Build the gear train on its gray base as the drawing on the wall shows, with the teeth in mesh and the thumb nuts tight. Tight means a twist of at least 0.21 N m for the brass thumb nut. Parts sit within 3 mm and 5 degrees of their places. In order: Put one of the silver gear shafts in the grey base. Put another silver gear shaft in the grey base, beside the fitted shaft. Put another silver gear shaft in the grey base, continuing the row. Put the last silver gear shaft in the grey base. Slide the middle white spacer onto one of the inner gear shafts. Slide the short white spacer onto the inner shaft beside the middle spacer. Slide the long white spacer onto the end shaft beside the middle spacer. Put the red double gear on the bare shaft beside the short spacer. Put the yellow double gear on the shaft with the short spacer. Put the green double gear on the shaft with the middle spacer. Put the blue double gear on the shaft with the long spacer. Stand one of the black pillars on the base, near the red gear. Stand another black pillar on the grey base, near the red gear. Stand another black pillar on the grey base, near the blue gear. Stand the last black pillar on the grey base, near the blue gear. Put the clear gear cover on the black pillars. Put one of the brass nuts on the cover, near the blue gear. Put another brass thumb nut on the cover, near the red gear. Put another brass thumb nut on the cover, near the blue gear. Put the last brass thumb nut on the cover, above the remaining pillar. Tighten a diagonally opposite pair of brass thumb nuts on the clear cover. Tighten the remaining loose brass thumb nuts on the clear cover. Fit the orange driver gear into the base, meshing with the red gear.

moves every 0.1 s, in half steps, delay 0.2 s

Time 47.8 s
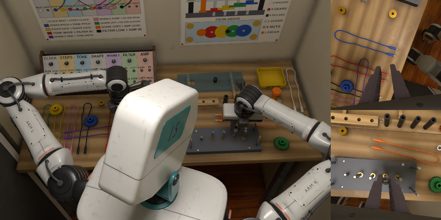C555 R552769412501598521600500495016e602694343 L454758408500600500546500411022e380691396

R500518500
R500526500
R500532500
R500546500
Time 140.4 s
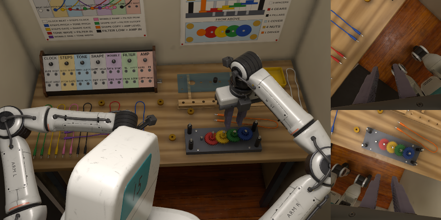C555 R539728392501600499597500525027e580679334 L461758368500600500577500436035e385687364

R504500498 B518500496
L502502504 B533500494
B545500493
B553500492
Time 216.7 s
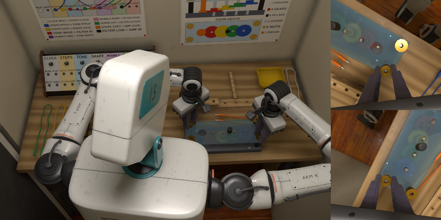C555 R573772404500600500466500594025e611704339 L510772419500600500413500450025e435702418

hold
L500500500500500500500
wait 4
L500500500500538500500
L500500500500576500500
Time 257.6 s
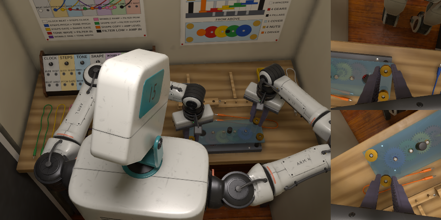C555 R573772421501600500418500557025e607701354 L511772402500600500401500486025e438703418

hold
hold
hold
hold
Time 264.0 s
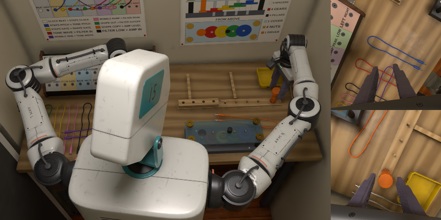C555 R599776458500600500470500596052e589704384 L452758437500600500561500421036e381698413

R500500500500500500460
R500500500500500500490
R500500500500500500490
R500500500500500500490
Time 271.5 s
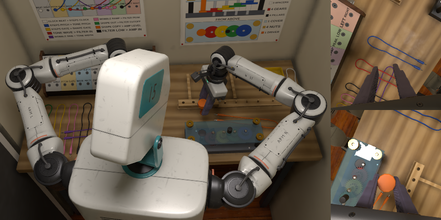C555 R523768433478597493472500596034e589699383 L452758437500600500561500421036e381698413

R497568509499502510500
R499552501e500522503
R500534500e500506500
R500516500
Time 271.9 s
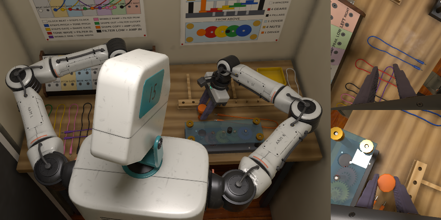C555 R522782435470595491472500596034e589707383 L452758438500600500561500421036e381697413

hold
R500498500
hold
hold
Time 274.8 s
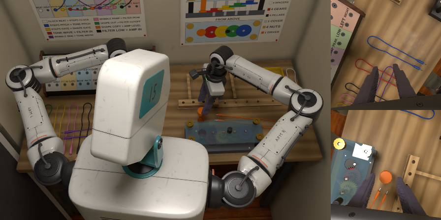C555 R523768436487599498487500599052e586695385 L452758437500600500561500421036e381698413

R503510500501512484500
R500506500500506492500
R500504500500502497500
hold
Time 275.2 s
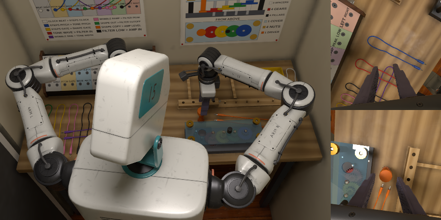C555 R524769436499600500497500600052e581693388 L452758437500600500561500421036e381698413

hold
R500500500500500500500
hold
R499504499500506500500
R497510497500514500500
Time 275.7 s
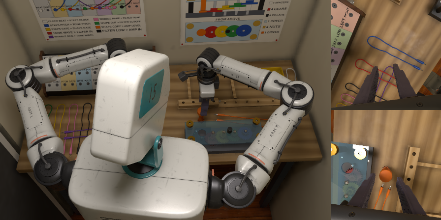C555 R524770436499600500498500600052e581693388 L452758437500600500561500421036e381698413

R496518499500518500500
R497524500500518500500
R500526500500514500500
R500524500
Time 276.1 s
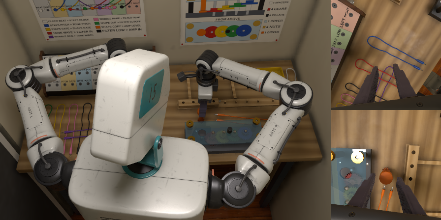C555 R523773436499600500510500599052e581694389 L452758437500600500561500421036e381698413

R499516499500502500500
hold
hold
R500498500500500500460
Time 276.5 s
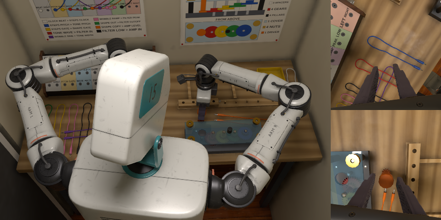C555 R523777436500600500513500599052e581696389 L452758437500600500561500421036e381698413

R501498501500500500460
R501500501500500500460
R500500500500500500460
R500500500500500500490
R500500500500500500490
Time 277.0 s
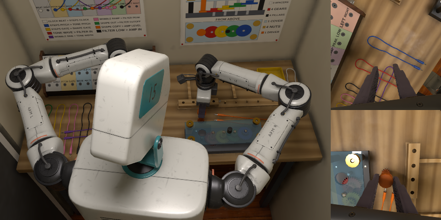C555 R523777436500600500513500599034e581696389 L452758437500600500561500421036e381698413

R500500500500500500490
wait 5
R500482500
R500460500
R500436497500502500500e498462490
R501420493e498456487
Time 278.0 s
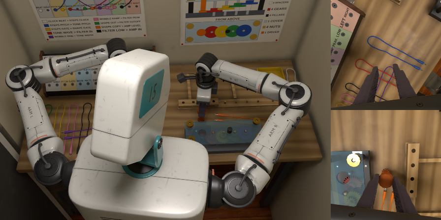C555 R523772436499600500513500599033e581694389 L452758438500600500561500421036e381698413

R500422486500504500500
R498434479
R499452472499504499500
R497468462499504499500
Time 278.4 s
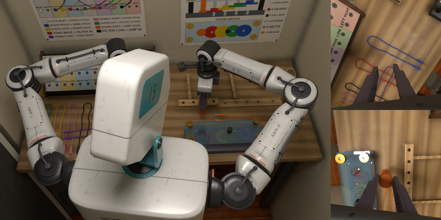C555 R523756433499600501516500599033e582685385 L452758437500600500561500421036e381698413

R497486453500504500500
R498500443499504501500
R496512434499504501500
R495518432497504500500
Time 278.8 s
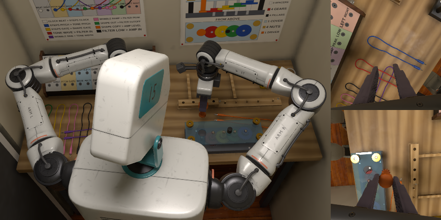C555 R522752422500600500519500598033e585683381 L452758437500600500561500421036e381698413

R497514448
R499510469500502500500
R500506486500502500500
hold
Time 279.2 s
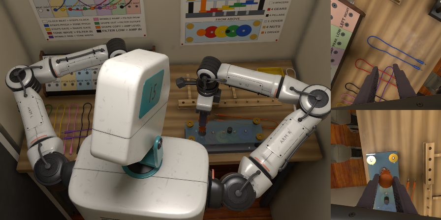C555 R522755411500600500522500598033e589684377 L452758437500600500561500421036e381698413

hold
hold
R499504499
R499508499500502500500
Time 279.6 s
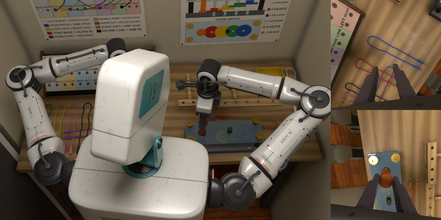C555 R522755411500600500522500598033e589684377 L452758437500600500561500421036e381698413

R500510500
R500510500500502500500
R500512500
R500512500
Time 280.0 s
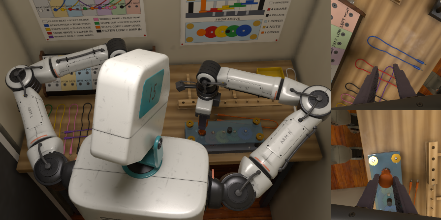C555 R521757410500600500523500597033e589684378 L452758437500600500561500421036e381698413

R500510500
R500510500
R500510500
R500510500
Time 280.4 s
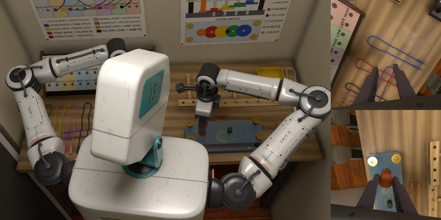C555 R521760410500600500523500597033e589685378 L452758437500600500561500421036e381698413

R500510500
R501510501
R501512501
R500512500
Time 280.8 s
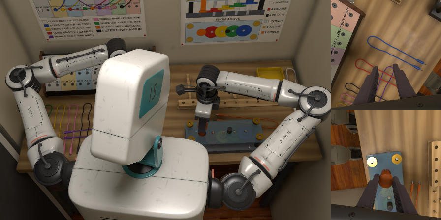C555 R521762410500600500523500597033e589687378 L452758437500600500561500421036e381698413

R500510500
R500510500
R500510500
R500510500
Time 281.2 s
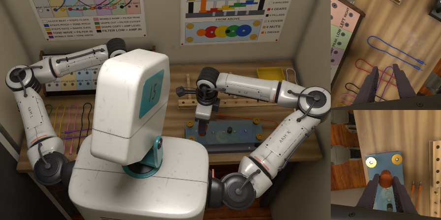C555 R522765411500600500523500597033e589688379 L452758437500600500561500421036e381698413

R500510500
R500510500
R500512500
R500512500
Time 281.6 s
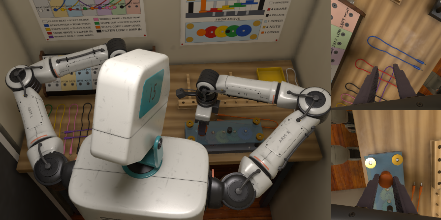C555 R522767411500600500523500597033e589689379 L452758437500600500561500421036e381698413

R500510500e500496500
R500510500e497494500
R499510499e496496502
R500510500e500498500
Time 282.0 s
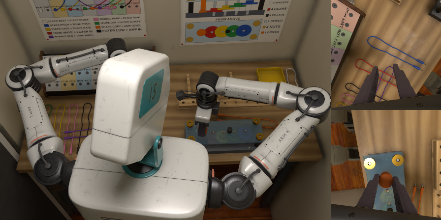C555 R522770411500600500523500597033e589689380 L452758437500600500561500421036e381698413

R500506500e500498500
hold
hold
R500500500500500500511
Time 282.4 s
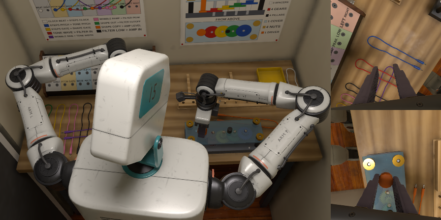C555 R522771411500600500523500597033e589688380 L452758437500600500561500421036e381698413

hold
hold
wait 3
R500496500
R500478500
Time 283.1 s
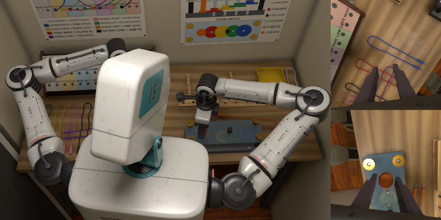C555 R522771411500600500523500597044e589688380 L452758437500600500561500421036e381698413

R500456500500500500540
R499428499500500500540
R499404499500500500534
R500394500
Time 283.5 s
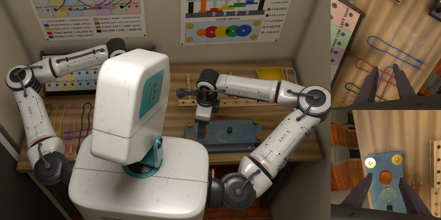C555 R522761411500600500523500597084e589684378 L452758437500600500561500421036e381698413

R500394500
R500400500
R500412500e485462486
R500438500e488468489
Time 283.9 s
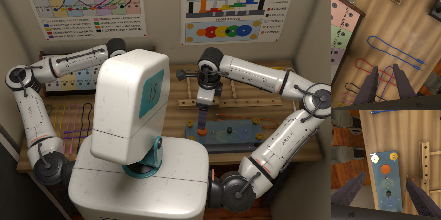C555 R522738411499600501523500597100e588676374 L452758437500600500561500421036e381698413

R500462500e490476490
R500482500e494486495
Re497494497
hold
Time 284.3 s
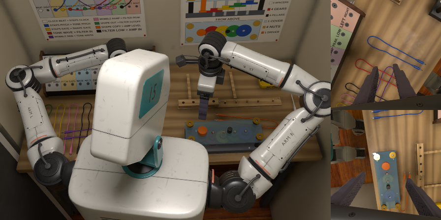C555 R522728410500600500523500597100e586671372 L452758437500600500561500421036e381698413

hold
hold
hold
hold
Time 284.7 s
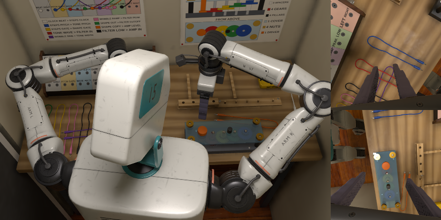C555 R521728410500600500523500597100e585670372 L452758437500600500561500421036e381698413

hold
hold
hold
hold
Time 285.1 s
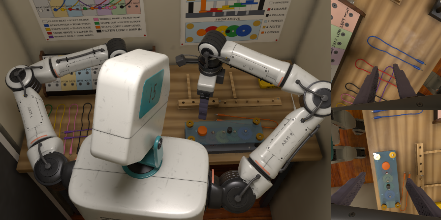C555 R521728410500600500523500597100e585670372 L452758437500600500561500421036e381698413

done
